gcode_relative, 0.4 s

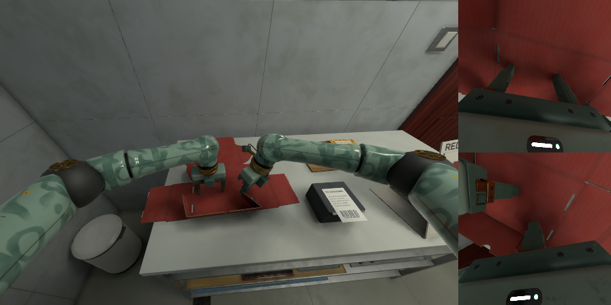R 499 -85 842, -3 34 -94, 60 -74 -29, 0. L 532 36 815, 0 0 -100, 7 -100 0, 79. Base. Head -4 41. Camera 175 -6 1316, 75 -6 -66, -8 -100 0

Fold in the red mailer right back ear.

T1 G91 G1 X72.2 Y-65.9 Z1.2 A-11.1 B-0.3 C-4.7 S0.0
T2 G91 G1 X0.0 Y0.0 Z0.0 A0.0 B0.0 C0.0 S79.5
